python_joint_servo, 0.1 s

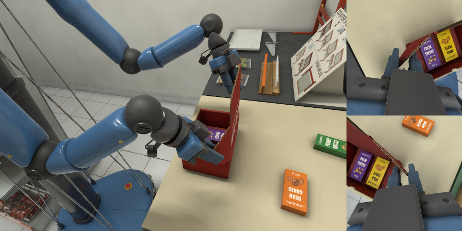R joints 0 6 116 11 -83 -14, 580 -171 161, 62 19 -76, 29 -96 0, 20. L joints -1 29 87 22 -93 -41, 666 120 164, 34 -38 -86, -74 -67 0, 24. Torso joints 687. Camera 557 -510 573, -15 76 -63, 99 9 -12
right.servo_j([-0.007, 0.104, 2.031, 0.185, -1.457, -0.240])
right.gripper.move(0.020)
left.servo_j([-0.022, 0.502, 1.522, 0.381, -1.630, -0.717])
left.gripper.move(0.024)
torso.move(0.687)

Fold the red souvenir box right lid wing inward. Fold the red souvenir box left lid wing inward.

right.servo_j([-0.101, 0.082, 2.061, 0.023, -1.443, -0.028])
right.gripper.move(0.013)
left.servo_j([-0.061, 0.449, 1.612, 0.300, -1.604, -0.529])
left.gripper.move(0.014)
